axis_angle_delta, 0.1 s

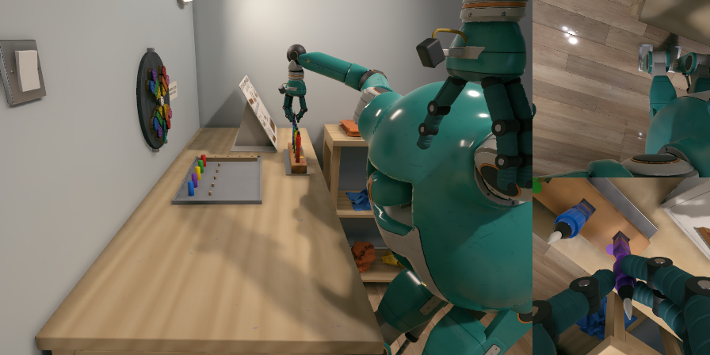R 112 -731 145, -2 -4 -100, 51 -86 3, 6, tips 0 -13 145, 12 8 146, -12 13 147. L 242 285 310, 0 0 -100, 0 -100 0, 126, tips 0 75 145, 12 -74 147, -12 -74 147. Base. Camera 580 645 441, -23 -91 -35, -97 25 0

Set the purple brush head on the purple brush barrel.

right position: 0.0 0.0 -0.5; rotation: -0.30 -0.81 0.50 0.1; gripper: 0.0; thumb: 0.0 0.8 -0.3; index: 0.0 -0.2 -0.1; middle: 0.0 -1.2 -0.5
base: 0.0 0.0 0.0
